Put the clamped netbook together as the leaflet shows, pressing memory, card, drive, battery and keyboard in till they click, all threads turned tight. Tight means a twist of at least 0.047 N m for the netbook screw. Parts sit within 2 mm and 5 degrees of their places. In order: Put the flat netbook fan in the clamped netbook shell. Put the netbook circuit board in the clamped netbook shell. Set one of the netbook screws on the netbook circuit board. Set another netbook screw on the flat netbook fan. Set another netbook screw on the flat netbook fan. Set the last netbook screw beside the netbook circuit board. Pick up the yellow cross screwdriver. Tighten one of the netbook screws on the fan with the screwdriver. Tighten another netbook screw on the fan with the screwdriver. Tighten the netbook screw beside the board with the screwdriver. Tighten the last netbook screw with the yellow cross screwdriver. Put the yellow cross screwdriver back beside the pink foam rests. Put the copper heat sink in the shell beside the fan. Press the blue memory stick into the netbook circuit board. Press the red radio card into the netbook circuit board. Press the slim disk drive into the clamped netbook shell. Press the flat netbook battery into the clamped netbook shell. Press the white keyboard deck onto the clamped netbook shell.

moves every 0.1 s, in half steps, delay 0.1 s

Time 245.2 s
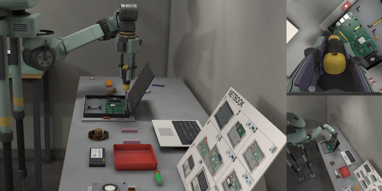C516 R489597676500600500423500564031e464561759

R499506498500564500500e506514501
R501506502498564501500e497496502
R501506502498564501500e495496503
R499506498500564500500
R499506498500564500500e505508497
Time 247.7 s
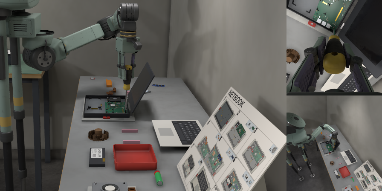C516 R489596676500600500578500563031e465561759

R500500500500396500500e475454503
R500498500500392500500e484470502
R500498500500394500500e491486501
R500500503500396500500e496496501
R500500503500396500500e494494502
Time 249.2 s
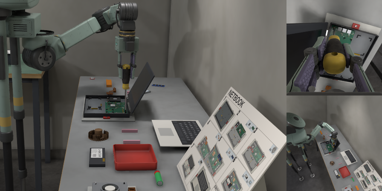C516 R489597676500600500408500460031e459552760

R499508498
R499506498
R500506500
hold
hold
R501506502498528501500
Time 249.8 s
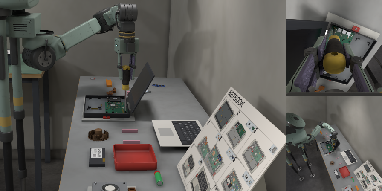C516 R488597676501600500410501456031e460553760

R502506503498554501500
R502506499501566502500
R503506498501564502500e515526497
R500506500500548500500
R501506502498534501500
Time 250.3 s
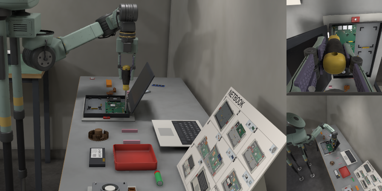C516 R489597676500600500400500500031e463559759

R500500500500488500500
hold
hold
hold
hold
R502472496
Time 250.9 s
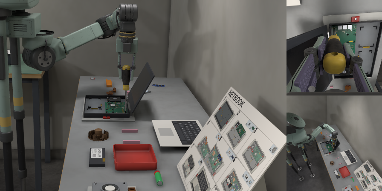C516 R489597676500600500400500497031e463559760

R509446489501496502500e501468477
R522444472503478500500e506452454
R535462450507456500500e514450433
R551482427508438501500e524454406
R563496413510430503500e530464390
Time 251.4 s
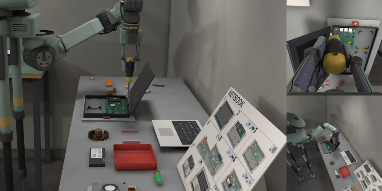C516 R493587670499600503402499481031e465551750

R567502405510424503500e531480379
R567502405510424503500e526492375
R565502412508424504500e520502377
R563502420506422505500e515514383
R559506448505422507500e511520409
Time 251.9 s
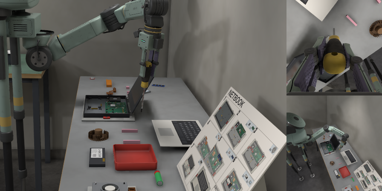C516 R510587646489599508436499423031e473546717

R553506474505422507500e506520437
R543504516503424508500e505514487
R537504548501424509500e505510531
R530506579499424508500e503502576
R527506603497422510500e495496607
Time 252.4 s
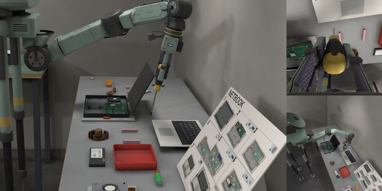C516 R523588644478598500501500400031e475550706

R522502610497424510500e487494613
R523504614495422511500e487510615
R526506612495422511500e479516611
R526506612494424509500e475526609
R524502606493428507500
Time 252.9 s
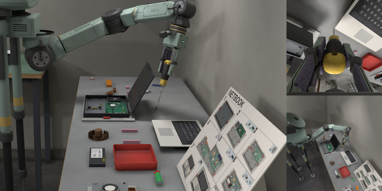C516 R530589673477595479567500426031e472551736

R521504605492428506500e462524601
R517504589492438503500e465524584
R516508570494448502500e466518566
R511522546494456502500e468510552
R509538530494456502500
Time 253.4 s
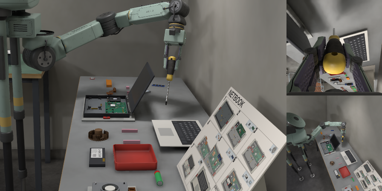C516 R535591697491592463597500477031e463557759

R505548514496460501500
R503548505496466501500
R500546500497480500500
R498538501
R500524500
